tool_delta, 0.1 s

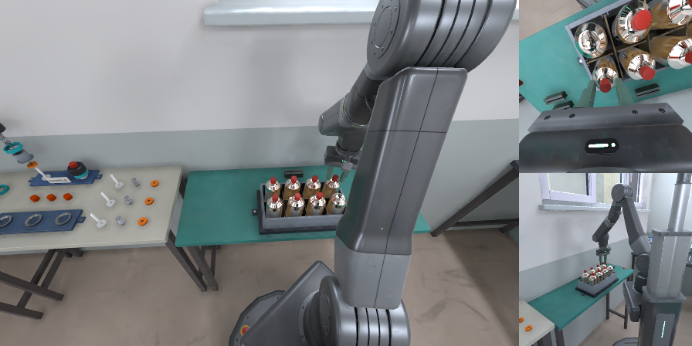R 264 594 499, 0 100 0, -98 0 20, 36. Base. Camera 745, 0 75 66, 100 0 0

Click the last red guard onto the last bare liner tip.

R500499490500500500500 B500500500
